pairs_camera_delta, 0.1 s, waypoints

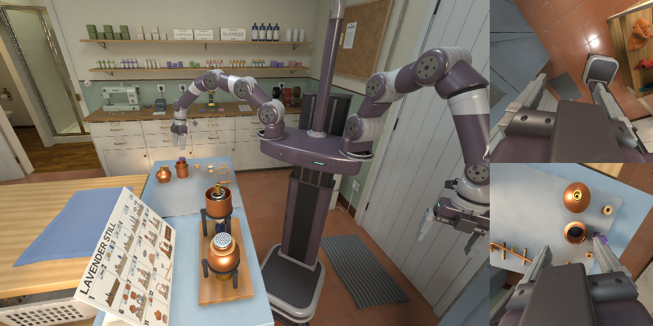R -382 -103 1275, -15 93 35, -64 -36 68, 82. L 538 214 595, -1 88 48, -86 -25 44, 94. Base. Camera 1585, 1 -88 -48

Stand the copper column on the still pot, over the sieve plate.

R: position x=-2 y=+32 z=+29 rotation rx=+0.8 ry=-0.9 rz=-1.2 | L: position x=-1 y=+0 z=+0 | base forward=+0 left=+0 turn_left=+0.0
